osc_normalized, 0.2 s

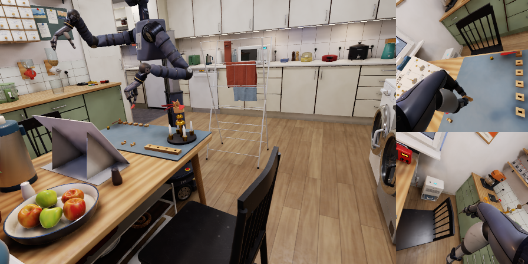R 608 -58 1314, 0 0 -100, 100 1 0, 96, tips 15 -12 123, 21 106 124, 4 106 125, -13 107 122, -28 104 102. L 326 350 962, 0 0 -100, -96 28 0, 0, tips 15 -39 125, 16 -55 126, 6 -45 63, -11 -43 56, -22 -41 51. Base. Camera 681 1790 1270, -46 -82 -35, -86 51 -7

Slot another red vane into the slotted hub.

[0.000, 0.000, 0.000, 0.000, 0.000, 0.000, -1.00, 0.000, 0.000, 0.000, 0.000, 0.000, 0.000, 0.000, 0.000, 0.000, 0.000, 0.000, 0.000, 0.000, 0.000, 0.000, -0.083, 0.273, 0.105, -0.009, -0.004, 0.225, 1.00, 0.000, 0.000, 0.000, 0.000, 0.000, 0.000, 0.000, 0.000, 0.000, 0.000, 0.000, 0.000, 0.000, 0.000, 0.000, 0.000, 0.000, 0.000]
